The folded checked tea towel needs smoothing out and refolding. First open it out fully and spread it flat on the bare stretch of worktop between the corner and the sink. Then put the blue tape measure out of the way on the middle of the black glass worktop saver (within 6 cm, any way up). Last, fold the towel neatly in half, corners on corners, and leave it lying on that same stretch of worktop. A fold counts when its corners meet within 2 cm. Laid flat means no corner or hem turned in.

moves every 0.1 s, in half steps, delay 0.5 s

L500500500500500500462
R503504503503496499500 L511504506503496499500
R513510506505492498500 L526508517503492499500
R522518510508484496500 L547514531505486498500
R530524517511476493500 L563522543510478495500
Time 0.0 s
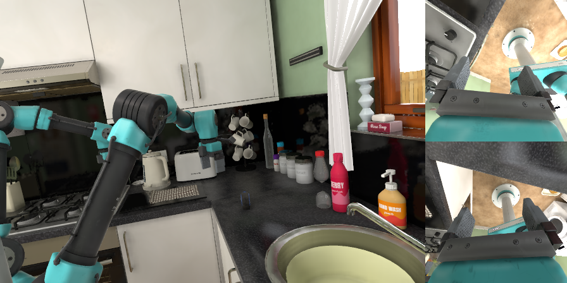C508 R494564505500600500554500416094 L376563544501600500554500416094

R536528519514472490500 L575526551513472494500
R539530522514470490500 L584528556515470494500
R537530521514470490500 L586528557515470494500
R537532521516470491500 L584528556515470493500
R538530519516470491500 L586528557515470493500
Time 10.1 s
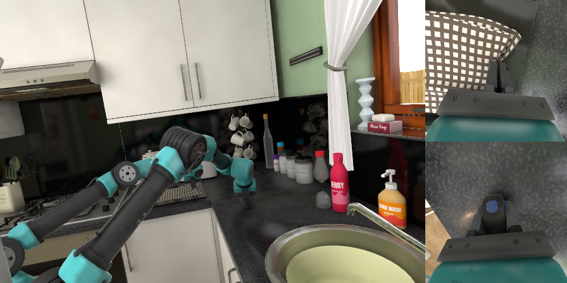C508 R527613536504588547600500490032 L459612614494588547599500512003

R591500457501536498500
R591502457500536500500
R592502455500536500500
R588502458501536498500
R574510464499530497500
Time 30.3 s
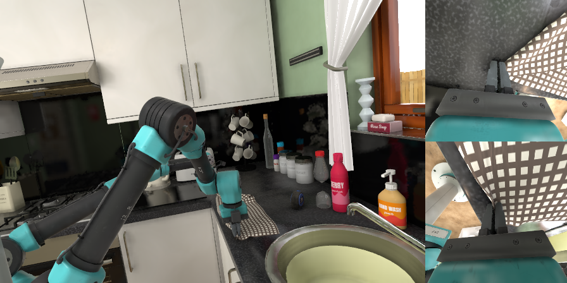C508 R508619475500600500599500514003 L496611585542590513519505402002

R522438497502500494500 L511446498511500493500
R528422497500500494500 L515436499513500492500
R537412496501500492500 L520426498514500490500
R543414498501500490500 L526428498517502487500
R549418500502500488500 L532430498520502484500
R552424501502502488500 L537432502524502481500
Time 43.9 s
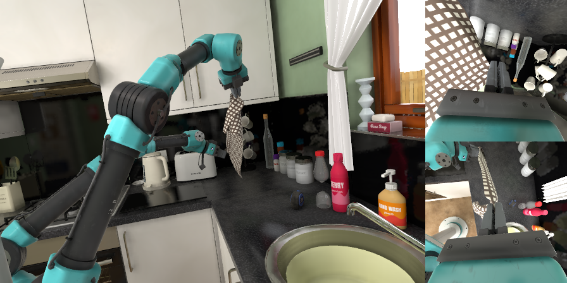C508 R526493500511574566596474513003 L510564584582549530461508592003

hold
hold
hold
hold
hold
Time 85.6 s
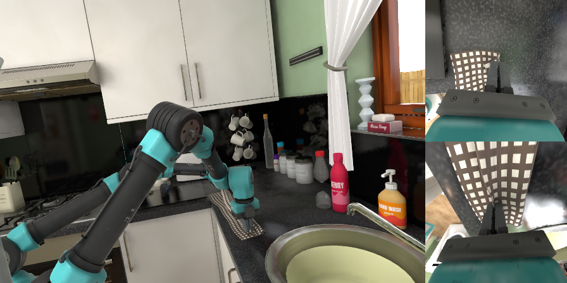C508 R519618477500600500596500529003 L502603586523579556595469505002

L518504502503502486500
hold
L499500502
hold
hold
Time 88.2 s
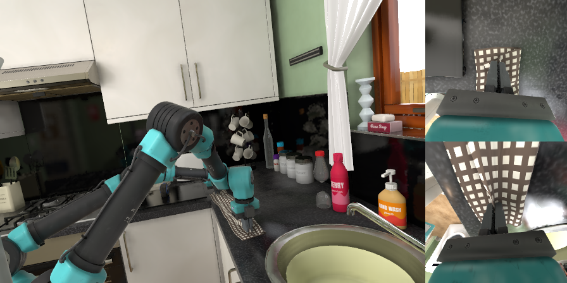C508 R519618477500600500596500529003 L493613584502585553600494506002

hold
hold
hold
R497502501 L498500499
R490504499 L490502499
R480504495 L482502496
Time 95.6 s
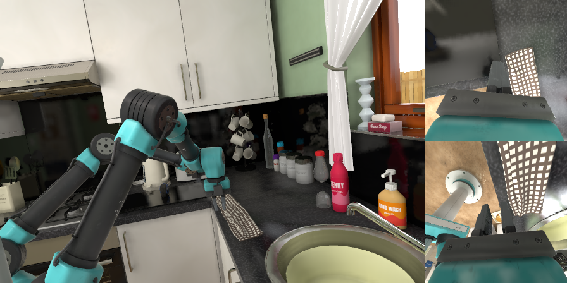C508 R496598489500600500600500507020 L472593584509583555599500484000

R486456472 L486456472500500500540
R484452467 L486452468500500500540
R485456469 L487454470500500500540
R491472482 L489472482500500500532
R494484492 L495484490
hold
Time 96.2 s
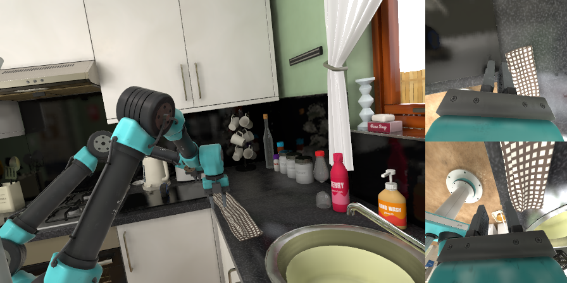C508 R495594486500600500600500506039 L471589581509583555599500484015

R500500500
hold
hold
hold
hold
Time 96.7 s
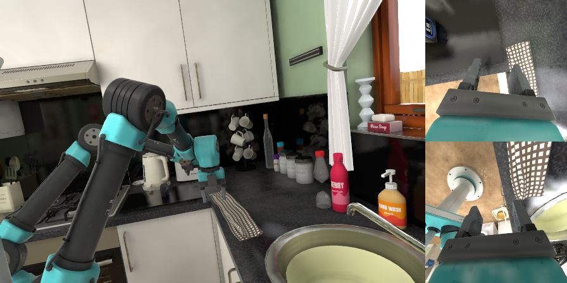C508 R492586481500600500600500506060 L468581576509583555599500484059

hold
hold
hold
hold
hold
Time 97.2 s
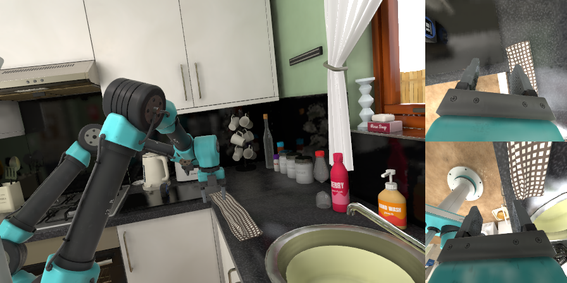C508 R492586481500600500600500506060 L468581576509583555599500484060

hold
hold
hold
hold
hold
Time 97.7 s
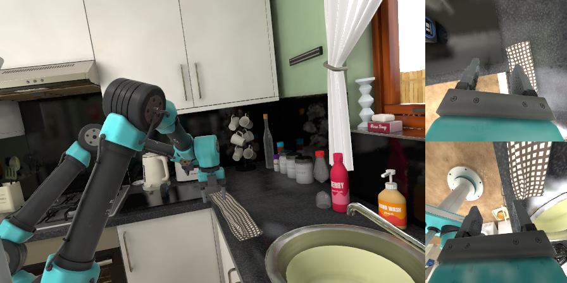C508 R492586481500600500600500506060 L468581576509583555599500484060

done
